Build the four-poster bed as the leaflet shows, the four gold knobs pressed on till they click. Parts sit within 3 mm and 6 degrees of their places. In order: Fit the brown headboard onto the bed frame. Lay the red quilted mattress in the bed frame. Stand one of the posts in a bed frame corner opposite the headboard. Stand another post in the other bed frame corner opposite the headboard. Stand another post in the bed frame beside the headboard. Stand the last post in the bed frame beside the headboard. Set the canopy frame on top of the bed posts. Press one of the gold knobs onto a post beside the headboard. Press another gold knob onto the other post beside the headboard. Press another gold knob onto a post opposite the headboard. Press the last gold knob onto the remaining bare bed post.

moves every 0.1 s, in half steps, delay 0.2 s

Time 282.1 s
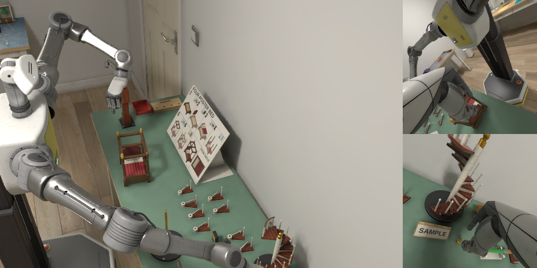C539 R555827446500600500600500501014t515529634i517571635m507547581r489543572e452735432 L406776639501600498525501597011t515469634i517430635m507453580r489457571e339703690

Rt500501500i499500500m500499500r500501500
Rt500504499i500497499m500500501
Rt499496501i498506501 L498498499
Ri499503501
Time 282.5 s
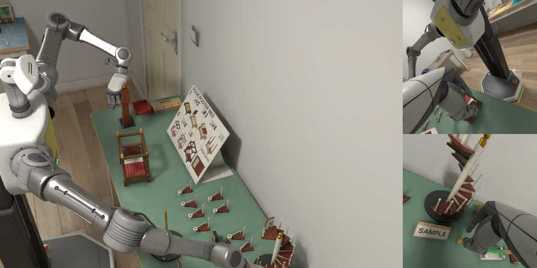C539 R555828446500600500600500501007t516533633i517567635m507547580r489544571e452735432 L406777643500600499526501597011t515469634i517430635m507453580r489457571e338703690

hold
R496496501
R494496500
hold
hold
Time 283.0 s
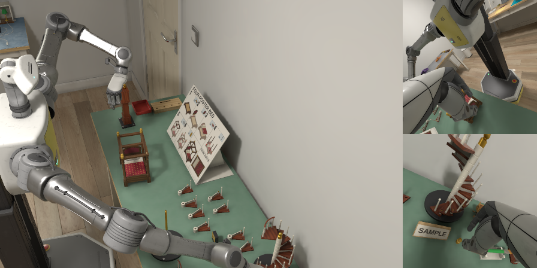C539 R555828446500600500600500501011t515531634i516570636m507547580r489544571e452735432 L406776643500600499526501597011t515469634i517430635m507453580r489457571e338703690

hold
R495512503
R493526502
R493534502
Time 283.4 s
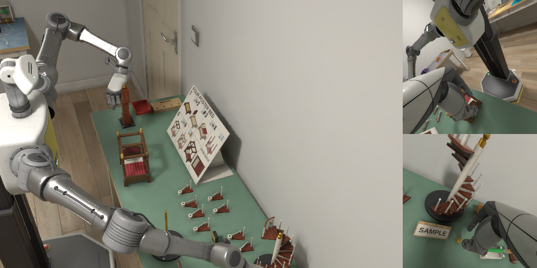C539 R554828446500600500600500501011t515531634i516570636m507547580r489544571e452735432 L405776643500600500526501597011t515469634i517430635m507453580r489457571e338703690

R497530501
R498526499499500497500
R498520499
hold
